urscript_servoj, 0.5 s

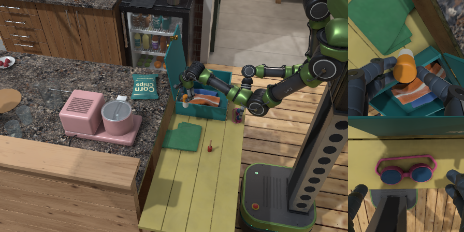R joints -5 -19 108 39 -85 88, 346 -130 68, 7 -1 -100, 6 -100 1, 118, tips 0 -68 145, 12 67 147, -12 67 146. L joints -20 28 77 16 -67 156, 654 -12 214, 0 0 -100, 74 -67 0, 24, tips 0 21 145, 12 -21 147, -12 -19 146. Torso joints 760. Base. Camera 441 1347 1472, 14 -68 -72, -98 -20 -1
servoj([-0.0878, -0.3342, 1.8887, 0.6889, -1.4900, 1.5343]) # right
rq_move(17) # right
set_thumb([0.000, -0.068, 0.145]) # right
set_index([0.012, 0.067, 0.147]) # right
set_middle([-0.012, 0.067, 0.146]) # right
servoj([-0.3407, 0.4890, 1.3368, 0.2739, -1.1752, 2.7283]) # left
rq_move(206) # left
set_thumb([0.000, 0.021, 0.145]) # left
set_index([0.012, -0.021, 0.147]) # left
set_middle([-0.012, -0.019, 0.146]) # left
set_torso([0.760])
set_base([0.000, 0.000, 0.0000])

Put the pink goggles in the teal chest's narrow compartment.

servoj([-0.0875, -0.3133, 1.7501, 0.6988, -1.3947, 1.4655]) # right
rq_move(18) # right
set_index([0.012, 0.066, 0.147]) # right
rq_move(237) # left
set_thumb([0.000, 0.011, 0.142]) # left
set_index([0.012, -0.012, 0.144]) # left
set_middle([-0.012, -0.012, 0.144]) # left
set_base([0.000, 0.000, -0.0001])
